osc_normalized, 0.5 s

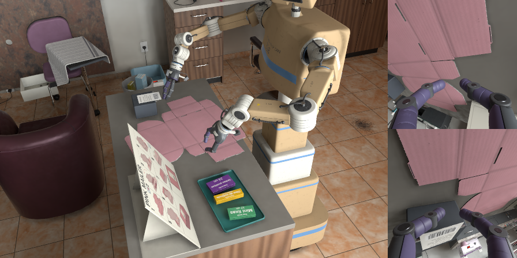R 583 -199 948, 49 41 -77, -19 91 37, 22, tips 0 -20 146, 0 19 146. L 488 232 950, 36 -43 -83, 11 90 -42, 22, tips 0 20 146, 0 -19 146. Base. Camera 779 1359 1924, -17 -78 -61, -97 25 -5

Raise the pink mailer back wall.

[0.008, 0.023, -0.050, 0.000, 0.000, 0.000, 0.65, 0.000, 0.000, 0.000, 0.000, 0.000, 0.000, 0.001, -0.006, -0.052, 0.000, 0.000, 0.000, 0.65, 0.000, 0.000, 0.000, 0.000, 0.000, 0.000, 0.000, 0.000, 0.000]
